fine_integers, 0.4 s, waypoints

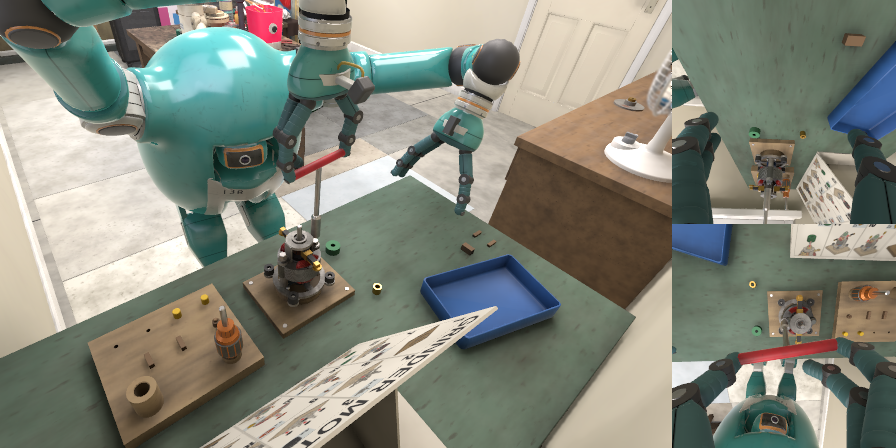R 464 -20 257, 1 -2 -100, 14 -99 2, 74, tips 0 -50 145, 12 56 146, -12 26 145. L 470 225 131, 5 -42 -91, 99 11 0, 126, tips 0 75 145, 12 -74 147, -12 -74 147. Base. Camera 854 -263 526, -62 45 -65, 54 84 7
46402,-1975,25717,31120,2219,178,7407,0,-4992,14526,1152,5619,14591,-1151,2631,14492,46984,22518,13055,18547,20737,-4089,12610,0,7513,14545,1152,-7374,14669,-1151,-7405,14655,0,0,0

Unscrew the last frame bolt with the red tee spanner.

46390,-2054,25268,31119,2356,300,5859,0,-2788,14329,1151,2254,14328,-1152,2614,14494,46995,22506,13054,18546,20737,-4088,12610,0,7514,14544,1151,-7404,14655,-1151,-7404,14655,25,-22,0
